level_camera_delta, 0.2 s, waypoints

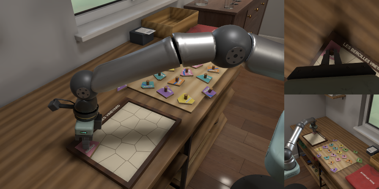R -200 518 449, -19 98 -1, -9 0 100, 14. Camera 555, -3 60 80, 100 4 0

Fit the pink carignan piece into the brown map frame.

R500500500500500500515
